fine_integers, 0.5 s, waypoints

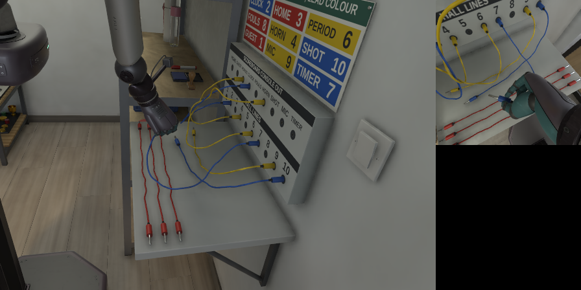R 461 30 152, 7 64 -77, 65 -61 -45, 2, tips 16 35 123, 16 58 124, 7 45 62, -10 44 55, -22 42 51. Base. Camera 350 -807 607, 28 81 -51, 96 -25 13
46144,2982,15241,-23403,-8353,-3913,161,1599,3515,12296,1593,5837,12416,687,4515,6191,-1024,4367,5534,-2173,4177,5070,0,0,0

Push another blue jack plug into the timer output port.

51555,-9340,20033,-23963,-4157,-4545,0,1784,4814,11901,1793,4638,12014,686,4516,6281,-1040,4398,5485,-2128,4173,5081,15,1,-1
